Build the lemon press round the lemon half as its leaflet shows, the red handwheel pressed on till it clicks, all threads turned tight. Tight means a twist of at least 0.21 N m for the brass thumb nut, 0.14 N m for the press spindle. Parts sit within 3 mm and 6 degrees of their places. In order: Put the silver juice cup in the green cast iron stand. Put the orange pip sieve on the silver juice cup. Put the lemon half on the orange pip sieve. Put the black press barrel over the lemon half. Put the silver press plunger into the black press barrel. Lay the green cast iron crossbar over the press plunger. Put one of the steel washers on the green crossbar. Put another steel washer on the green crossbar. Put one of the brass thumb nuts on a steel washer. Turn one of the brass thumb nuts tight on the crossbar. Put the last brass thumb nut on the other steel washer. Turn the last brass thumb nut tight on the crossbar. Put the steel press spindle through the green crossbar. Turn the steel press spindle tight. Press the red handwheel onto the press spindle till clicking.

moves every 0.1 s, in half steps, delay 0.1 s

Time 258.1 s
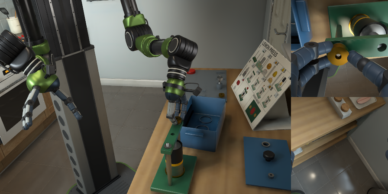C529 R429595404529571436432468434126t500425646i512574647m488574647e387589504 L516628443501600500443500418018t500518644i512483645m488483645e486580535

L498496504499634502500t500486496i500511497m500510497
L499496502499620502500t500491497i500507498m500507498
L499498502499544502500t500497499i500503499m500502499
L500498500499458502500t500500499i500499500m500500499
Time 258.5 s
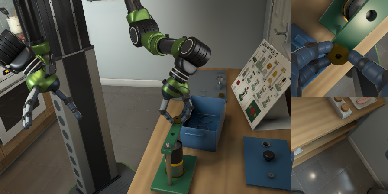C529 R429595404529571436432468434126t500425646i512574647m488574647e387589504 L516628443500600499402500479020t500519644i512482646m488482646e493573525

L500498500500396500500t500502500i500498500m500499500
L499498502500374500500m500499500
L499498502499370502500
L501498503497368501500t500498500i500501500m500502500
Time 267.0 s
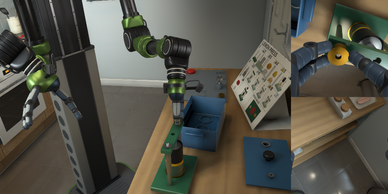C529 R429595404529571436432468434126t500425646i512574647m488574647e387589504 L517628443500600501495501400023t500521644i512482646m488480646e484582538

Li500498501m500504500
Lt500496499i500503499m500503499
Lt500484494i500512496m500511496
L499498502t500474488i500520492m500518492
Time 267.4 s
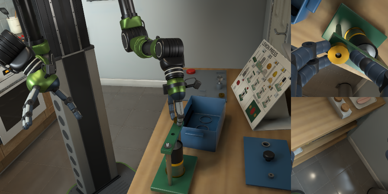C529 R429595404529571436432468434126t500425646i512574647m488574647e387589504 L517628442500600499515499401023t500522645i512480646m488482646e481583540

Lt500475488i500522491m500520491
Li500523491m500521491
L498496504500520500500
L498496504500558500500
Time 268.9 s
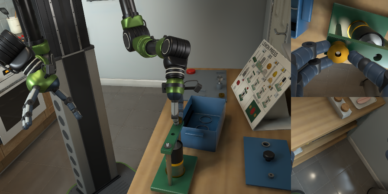C529 R429595404529571436432468434126t500425646i512574647m488574647e387589504 L516628442501600499480499402021t500520644i512479647m488485646e483582538

Lt500505501i500496500m500491500
Lt500506501i500496499m500489500
Li500497500m500489501
Lt500502501m500495501
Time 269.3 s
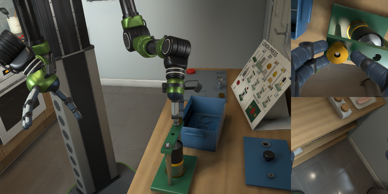C529 R429595404529571436432468434126t500425646i512574647m488574647e387589504 L516628442501600499480499402032t500525644i512475646m488477646e484582538

Lt500501501m500499501
Lm500502500
hold
hold
L501482503
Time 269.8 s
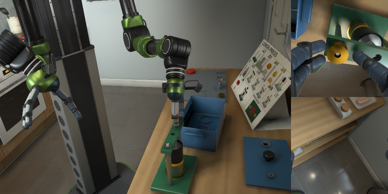C529 R429595404529571436432468434126t500425646i512574647m488574647e387589504 L516628442501600499480499402037t500527645i512473647m488473647e484582538

L500464504501500498500
L503452511496500487500
L507456522493498474500t500502500i500499500m500499500
L518472543490498463500
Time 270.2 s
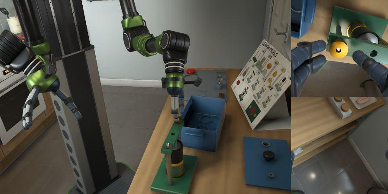C529 R429595404529571436432468434126t500425646i512574647m488574647e387589504 L517622443505600498480499402037t500527645i512473647m488473647e483582538

L530492565487498460500
L545514586488498458500m500499500
L556528601488496458500
L561536608490494459500
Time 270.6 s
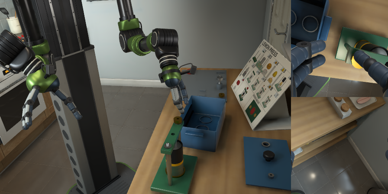C529 R429595404529571436432468434126t500425646i512574647m488574647e387589504 L523621454529595491481496402039t500529645i512473647m488473647e477587551

L562540611491494461500
L564538612492494464500
L563536614494496468500
L563534614496494473500
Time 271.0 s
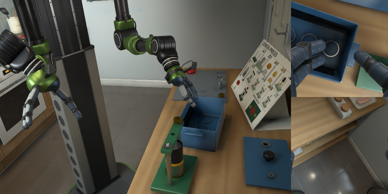C529 R429595404529571436432468434126t500425646i512574647m488574647e387589504 L535628473550586487483495402040t500529645i512472647m488472647e469590570

L563532614496494478500
L563532614498494483500
L563532614500494487500
L564532612502492492500
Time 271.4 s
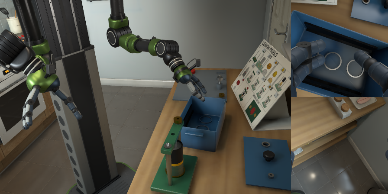C529 R429595404529571436432468434126t500425646i512574647m488574647e387589504 L547633493561578486485494401040t500529645i512472647m488472647e460589582

L563532614503492495500
L561532613503492499500
L560534614504494502500
L560536614503494506500
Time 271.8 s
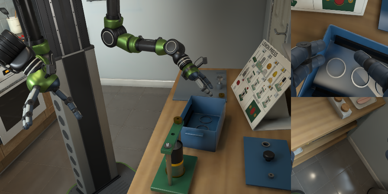C529 R429595404529571436432468434126t500425646i512574647m488574647e387589504 L558639513563577490489496401040t500529645i512472647m488472647e453588582

L560536614503494508500
L558538614503492511500
L558538614504492513500
L558540614505492516500
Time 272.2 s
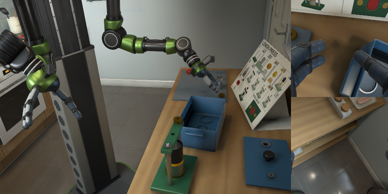C529 R429595404529571436432468434126t500425646i512574647m488574647e387589504 L569646533559581493493497400040t500529645i512472647m488472647e454588576

L558542611504494518500
L552548604503494520500
L545550591505492521500
L531546566503492520500
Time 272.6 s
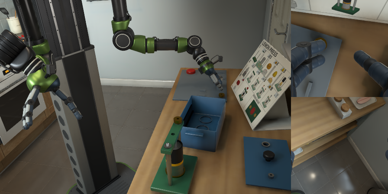C529 R429595404529571436432468434126t500425646i512574647m488574647e387589504 L579655551550587496497498400040t500529645i512472647m488472647e466590572

L518538539504494518500
L507524517
hold
hold
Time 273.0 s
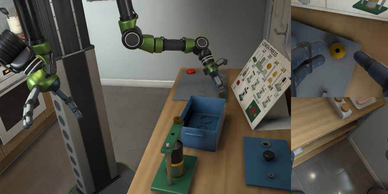C529 R430595404529571436432468434126t500425646i512574647m488574647e387589504 L583661558541591500500500400040t500529645i512472647m488472647e476589572

hold
hold
hold
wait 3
L500504500499500511500
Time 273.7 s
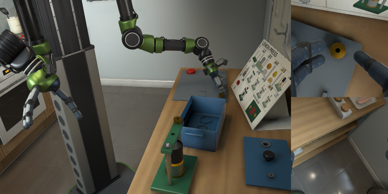C529 R429595404529571436432468434126t500425646i512574647m488574647e387589504 L583661558541591500500500400040t500529645i512472647m488472647e476589572

L504510500500500522500
L509516500499500533500
L509520500499500538500
L509520500499500540500t500496499i500503499m500503499
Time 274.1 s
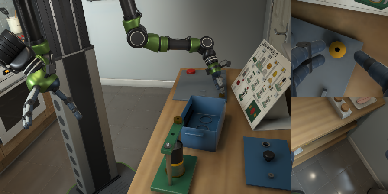C529 R429595404529571436432468434126t500425646i512574647m488574647e387589504 L583664558529596500500500400040t500529645i512472647m488472647e482589572

L508520502499500540500t500497500i500502500m500502500
L505520503500500536500t500495499i500504499m500504499
L502522501500500527500t500501500i500499500m500499500
L500522500501500516500t500501500i500500501m500500501
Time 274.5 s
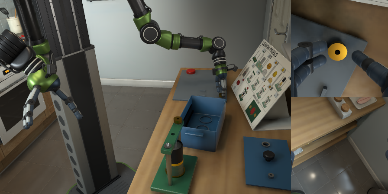C529 R430595404529571436432468434126t500425646i512574647m488574647e387589504 L585668558506600499500499400033t500525645i512475646m488475646e498585573

L498520499i500499501m500500501
L497512501
hold
hold
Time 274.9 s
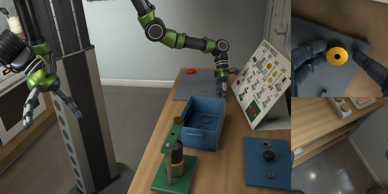C529 R429594404529571436432468434126t500425646i512574647m488574647e387589504 L585671558501600500500500400035t500527645i512474647m488475647e504582573

Lt500497501i500505500m500505500
Lt500496501i500506500m500506500
hold
Lt500494500i500506500m500506500
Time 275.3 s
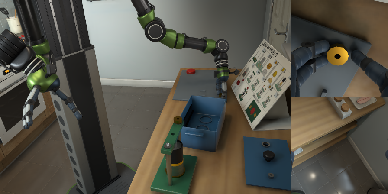C529 R429595404529571436432468434126t500425646i512574647m488574647e387589504 L584671558501600500500500400029t500524646i512478647m488478647e504582573

Lt500494500i500506500m500506500
Lt500494500i500506500m500506500
Lt500497499i500502499m500503499
Lt500492497i500506498m500506498
Lt500487495i500509496m500509496
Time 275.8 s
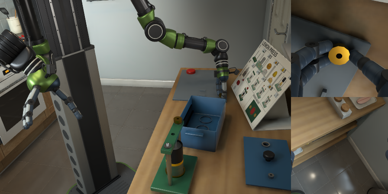C529 R429595404529571436432468434126t500425646i512574647m488574647e387589504 L584671558501600500500500400022t500521647i512482648m488482648e504582573

Lt500486494i500511496m500510496
Lt500486495i500511496m500511496
L497492501
L497482501i500511496
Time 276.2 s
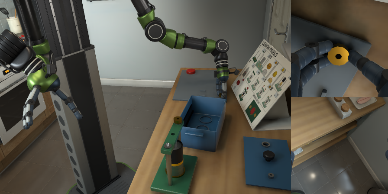C529 R429595404529571436432468434126t500425646i512574647m488574647e387589504 L584671558501600500500500400019t500519645i512483647m488482647e504583573

L500470500
L500464500
L498464499
L497470501
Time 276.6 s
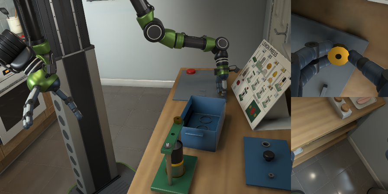C529 R429594404529571436432468434126t500425646i512574647m488574647e387589504 L584667558501600500500500400019t500519645i512483647m488483647e502583573

hold
hold
hold
hold
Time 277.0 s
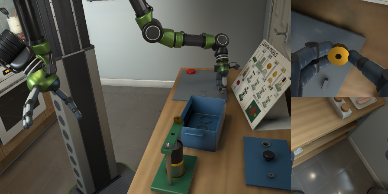C529 R429595404529571436432468434126t500425646i512574647m488574647e387589504 L584664558501600500500500400019t500519645i512483647m488483647e501584573

L496480495
L490462484
L475442460
L463436436
L449434411
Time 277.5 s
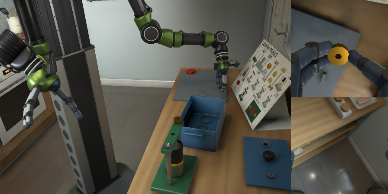C529 R430594404529571436432468434126t500425646i512574647m488574647e387589504 L583659555501600500500500400019t500519645i512483647m488483647e498585572

L443438396
L440444390500502500500
L440446390
L440448390
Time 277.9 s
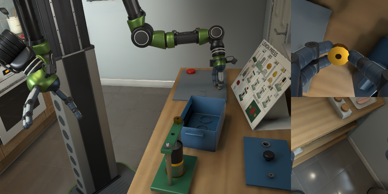C529 R429595404529571436432468434126t500425646i512574647m488574647e387589504 L574648538501600500500500400019t500519645i512483647m488483647e488587569

L440446390
L440444390
L439444392499502502500
L439444392
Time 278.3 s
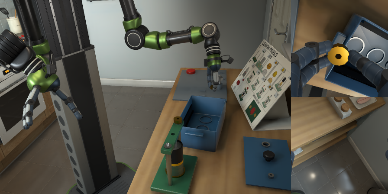C529 R429595404529571436432468434126t500425646i512574647m488574647e387589504 L564639519501600501499501400019t500519645i512483647m488483647e482588566

L439442392
L441442393500500500500
L441440393
L441442393
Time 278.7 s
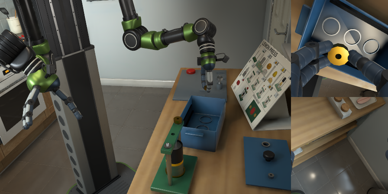C529 R429595404529571436432468434126t500425646i512574647m488574647e387589504 L553629499501600501499501400019t500519645i512483647m488483647e481588563

L440440390
L439442392500502500500
L441440393
L441442393
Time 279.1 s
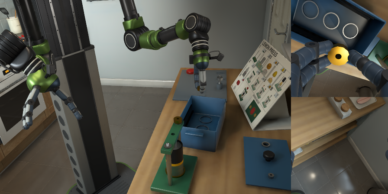C529 R429595404529571436432468434126t500425646i512574647m488574647e387589504 L542619480501600502499502400019t500519645i512483647m488483647e484587556

L441440393
L441440393
L441440393500502500500
L441440393
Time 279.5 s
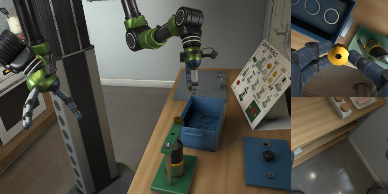C529 R429595404529571436432468434126t500425646i512574647m488574647e387589504 L532608461501600502498502400019t500519645i512483647m488483647e487584544

L441438393
L440438395
L441436395
L441436395498502499500
